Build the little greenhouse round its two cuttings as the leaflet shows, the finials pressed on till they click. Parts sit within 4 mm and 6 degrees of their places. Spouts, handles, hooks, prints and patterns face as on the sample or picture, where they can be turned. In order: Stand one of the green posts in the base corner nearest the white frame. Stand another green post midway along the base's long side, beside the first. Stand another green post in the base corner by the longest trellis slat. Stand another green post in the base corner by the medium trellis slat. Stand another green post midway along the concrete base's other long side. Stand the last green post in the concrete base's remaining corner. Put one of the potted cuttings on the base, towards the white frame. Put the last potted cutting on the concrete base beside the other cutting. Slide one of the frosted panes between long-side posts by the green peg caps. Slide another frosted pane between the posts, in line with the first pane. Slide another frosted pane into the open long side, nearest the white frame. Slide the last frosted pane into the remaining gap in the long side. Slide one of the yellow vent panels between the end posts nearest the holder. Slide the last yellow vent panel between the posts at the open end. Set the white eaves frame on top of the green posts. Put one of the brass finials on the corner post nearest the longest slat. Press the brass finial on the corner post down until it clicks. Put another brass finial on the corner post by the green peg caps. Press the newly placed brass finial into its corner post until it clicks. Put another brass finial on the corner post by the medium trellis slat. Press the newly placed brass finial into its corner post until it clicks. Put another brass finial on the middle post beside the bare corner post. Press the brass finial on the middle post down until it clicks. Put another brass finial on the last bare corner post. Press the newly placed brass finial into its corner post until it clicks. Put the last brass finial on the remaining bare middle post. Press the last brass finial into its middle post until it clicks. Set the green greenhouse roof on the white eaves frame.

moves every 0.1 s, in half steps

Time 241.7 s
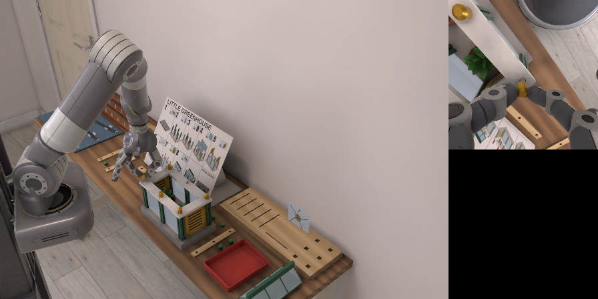C535 R422756588496600500400496501010t500481675i530594676m500515677r470595676e432617518

R500502500
R498508498
R497516496
R498518498
R500516500
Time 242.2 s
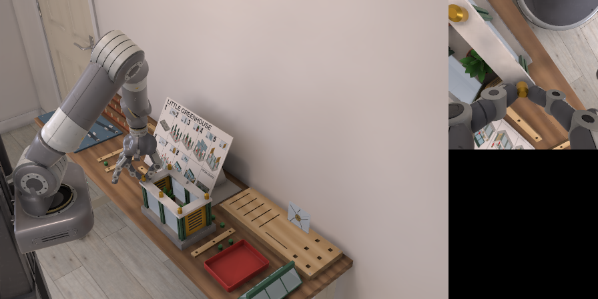C535 R421759588496600500400496502010t500481675i530594676m500515677r470595676e433619520

R500508500
hold
hold
hold
R500502500t500508497m500489496
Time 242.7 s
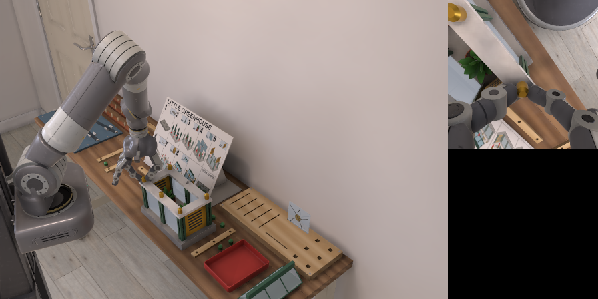C535 R421760588496600500400496501010t500481675i530594676m500515677r470595676e433619521

Rt500503499m500496499
Rt500499500m500501500
R500496498t500498500m500502500
R500480498t500496500m500503500
R502464500500500502500
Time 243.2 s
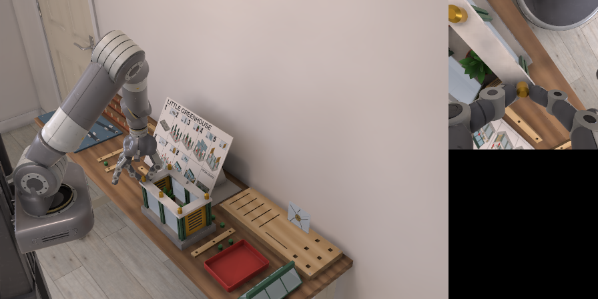C535 R421759588496600500400496501015t500479675i530594676m500517677r470595676e432618520

R518470500500500514500
R534486499500500526500i500514493m500503500r500514493
R538502499500500528500t500499500i500517491m500503500r500517491
R528510498501502522500t500498501i500517490r500520487
R512514500500502512500i500516489m500502501r500515489
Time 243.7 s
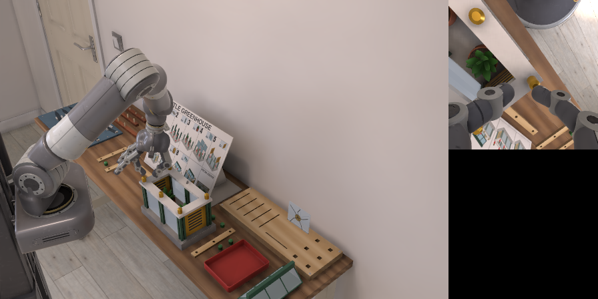C535 R427755587479598500402479501020t500477675i530607670m500521677r470608670e442627509

R502516500i500514489r500513490
R500514500i500511491
R500512500r500506496
R500518500m500501500
R500522500m500501501
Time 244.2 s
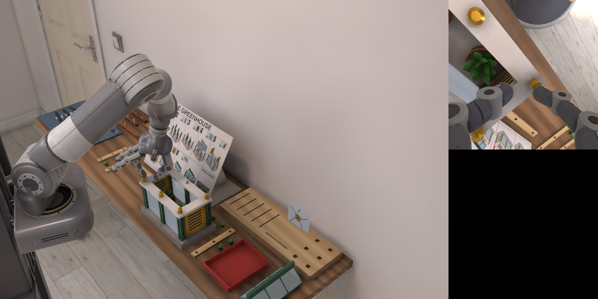C535 R428758587475597500403475502023t500476676i530623658m500522677r470624657e445629510

R500524500
R502524500r500501499
R502524500m500500504
hold
Rm500500505
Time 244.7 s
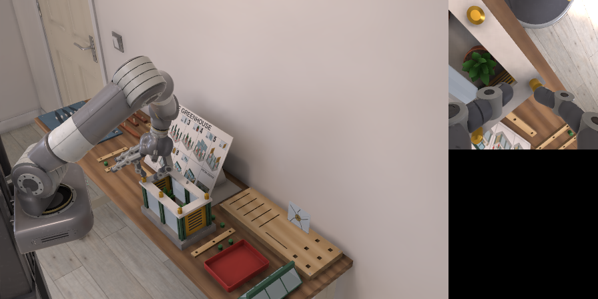C535 R428758588473596501404473502024t500475676i530624657m500523675r470623659e446630510

hold
R500520500m500500506
R500502500
R498482502
R493474523501500494500m500500503e487484506
R488474548505500493500m500499499r500502498
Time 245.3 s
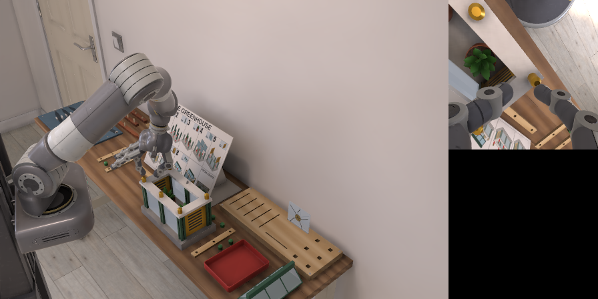C535 R428755590475597501403475502025t500475676i530624657m500524681r470623659e444628510

R486488573507502495500i500501500m500499497
R482498593509502495500
R479502600509502495500r500503497
R479502600509502495500
R481502599511502494500
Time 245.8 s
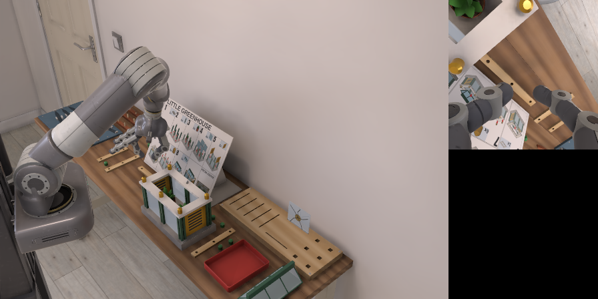C535 R423753614480598508402480502023t500475676i530625657m500522678r470623659e444631526

R481502599511502494500
R479502600511502494500
R479502600511504494500
R481502599511504494500e488524564
R481502599511502494500e487526564
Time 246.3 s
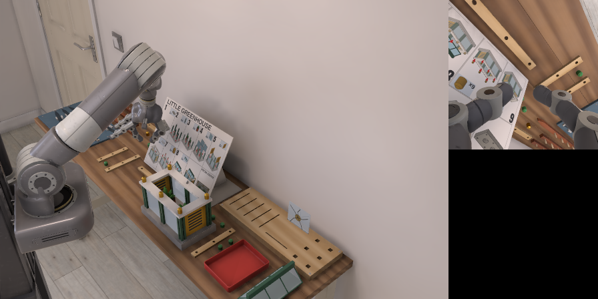C535 R418754642485597518401484503024t500475676i530625657m500522678r470622659e441637546

R481504599511502494500e481526565
R479502600511504494500e476526564
R481502599511504494500
R481502601511504494500
R481502599511504492500
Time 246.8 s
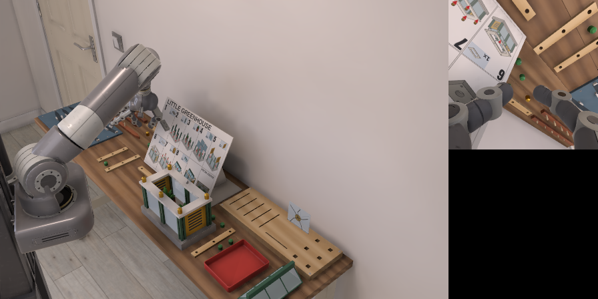C535 R412755671490596526401489505024t500475676i530625657m500522678r470622659e434645565

R481502599511502494500
R481502599511502494500
R483504599511504494500
R481506599511504492500
R481510599513504492500
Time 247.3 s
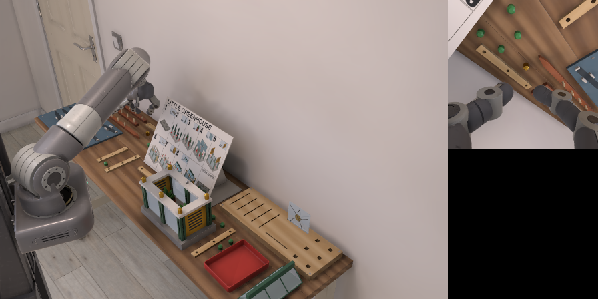C535 R407756699496594535400493507024t500475676i530625657m500522678r470622659e422657583

R484528593511504494500e455568555
R487548584509504495500
R491572566510502497500
R492588545508502497500
R499596522
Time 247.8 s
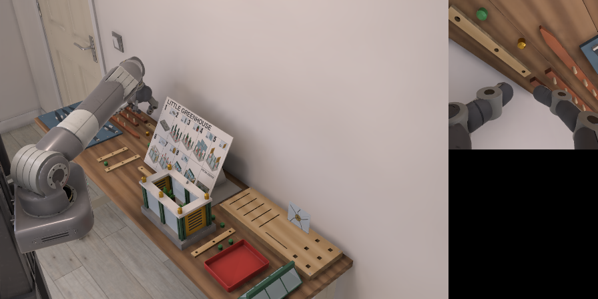C535 R403771719500591541400496509024t500475676i530625657m500522678r470622659e409678597

R503594508
R506574501
R504548499
R502522498
R502508498
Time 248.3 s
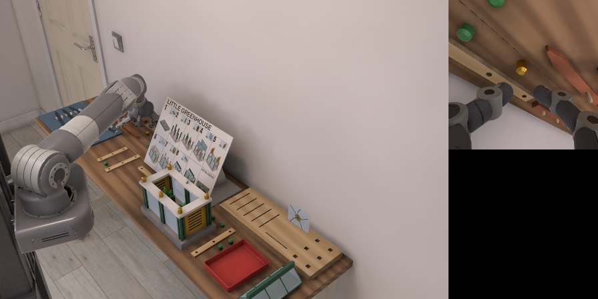C535 R403788720501591542400497509024t500475676i530625657m500522678r470622659e407690599

R502500500
hold
R500502500
R502512500
R502524500
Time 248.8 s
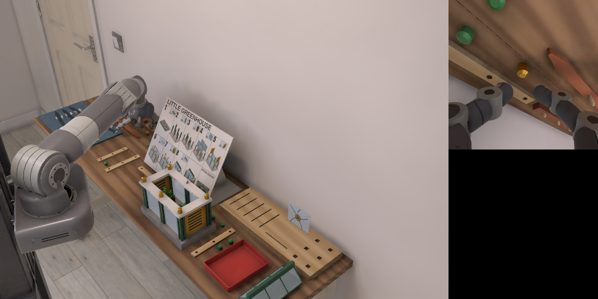C535 R403790720501591542400497509024t500475676i530625657m500522678r470622659e406691599

R502532502502498500500
R500534502
R500528500
R500518498t500504500m500495500r500502498
R502510498t500505500m500494500
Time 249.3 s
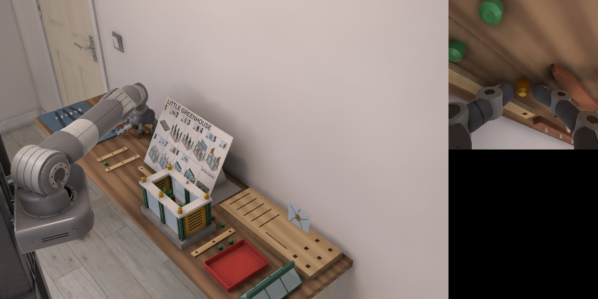C535 R403797721501590543400497508023t500476676i530625657m500522678r470622659e405697600

Rt500505500
R500502500t500505500m500494500
Rt500505500m500494500
Rt500501500m500498499
Rt500505498i500498501m500492496r500502498
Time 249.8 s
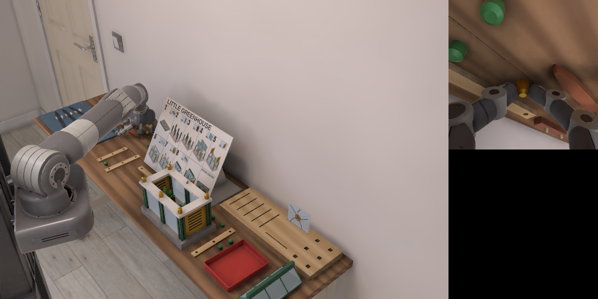C535 R403797721501590543400497508012t500480676i530625657m500516679r470621660e405697600

Rt500509496i500494505m500486493r500498502
Rt500511495i500493506m500482492r500494505
R500498500i500492506r500492506
R500474500t500511496i500492506r500491506
R500444500t500507498i500492506m500488496r500493505
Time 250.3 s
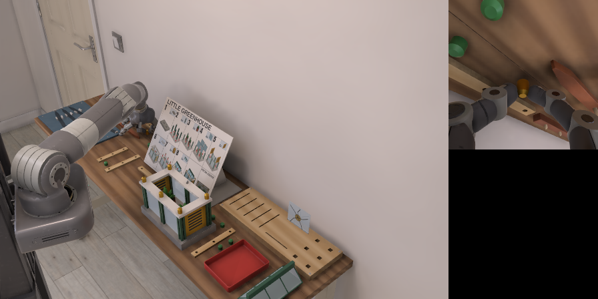C535 R403794721501590543400497508010t500482675i530614665m500515678r470611668e405696599

R502416498t500506498i500492505m500490496r500492505e519442493
R500402498t500504499i500492505m500492498r500492505e519436489
R500396500t500505498i500492505m500491497r500494503e513434488
R500394498t500507497i500492505m500490496r500495503e507434491
R501396494t500506498i500492504m500491497r500495502e508436485
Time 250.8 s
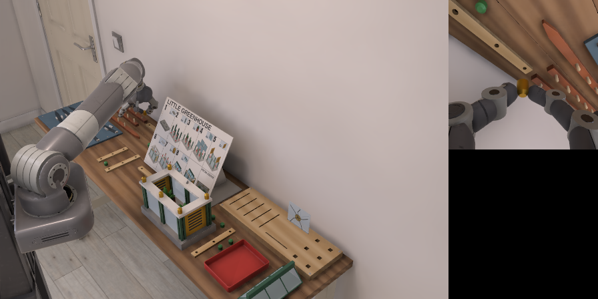C535 R403767720501590543400497508011t500481676i530602673m500515678r470603673e410678596

R506398485500502500500t500507498m500489496r500495502e515434480
R516408466498506500500t500508497i500496502m500488495
R523420444498508500500t500509496i500496502m500486494r500495502
R532446423500510500500t500510496m500484493
R538472410500510500500t500511496m500483493
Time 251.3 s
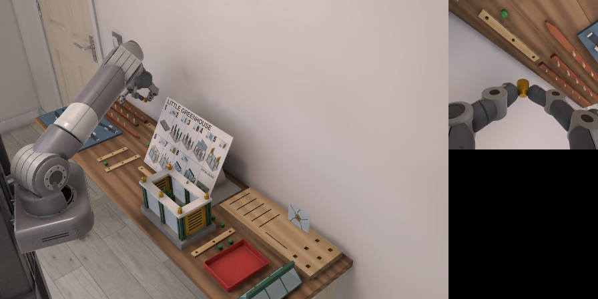C535 R409746706504590543401497515010t500482675i530595676m500515678r470595676e417655585

R541492404498512500500
R541502404498512502500
R539506402498512502500
R541506402498512500500e522448437
R539508404498512500500e516454439
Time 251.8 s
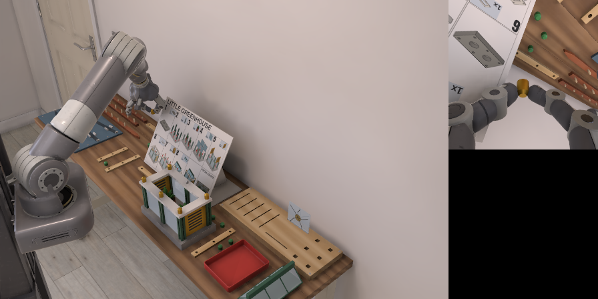C535 R420746679509590543404497527010t500482675i530595676m500515678r470595676e425636566

R539508404498512500500e510454440
R539506404498512500500
R541506404498514500500t500509497m500485494
R541506404498514500500t500505498i500499500m500491497
R540506406498512500500t500504498i500500499m500492497
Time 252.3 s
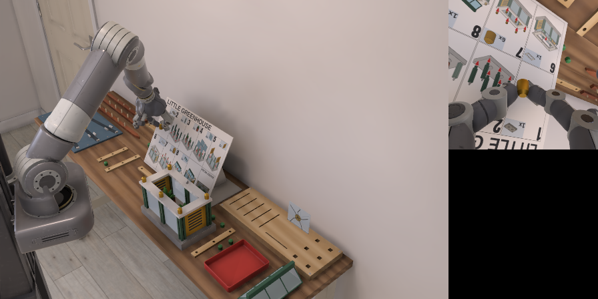C535 R431748652514590541408497538010t500481676i530594677m500515678r470595676e425623550

R539508404498512500500i500502499r500501499
R539508404498512500500t500506498i500502499m500490497r500501500
R540506406498512500500t500505498m500492497
R540506406498512500500i500501500r500502500
R539506404500512500500
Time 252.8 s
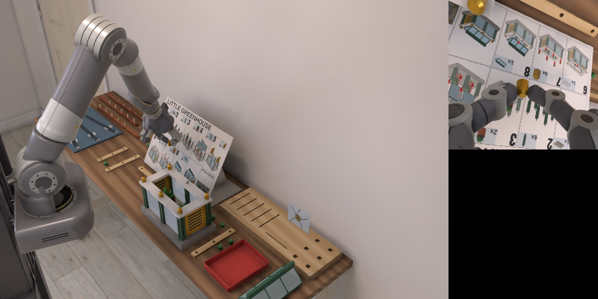C535 R441750628518590539412497548011t500481675i530596676m500515678r470596676e420614536

R539506404500512500500r500501499e484476454
R539506404498514500500e486480455
R541508404498514500500e481482462
R540508406498512500500e480482468
R538506406500512500500
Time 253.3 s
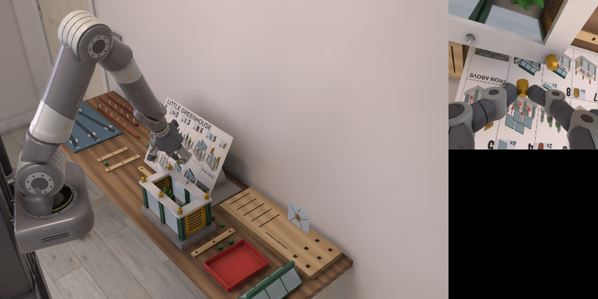C535 R453752599523590536419497559011t500481675i530597676m500515678r470597675e414607525

R536506410500512500500
R530508421498510500500
R520514451498506500500e486496514
R511514480e479498541
R503512496498502500500t500506498
